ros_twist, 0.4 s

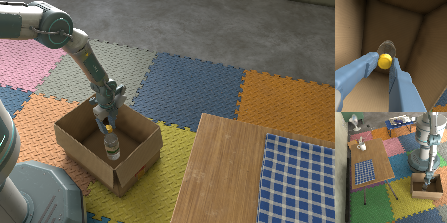R 207 481 232, 0 1 -100, 42 91 0, 30. Camera 673 -296 1321, -17 64 -75, 96 28 2

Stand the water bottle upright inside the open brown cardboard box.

twist: {linear: {x: -0.002, y: 0.001, z: -0.005}, angular: {x: 0.01, y: -0.01, z: 0.01}}
gripper: {position: 0.055}
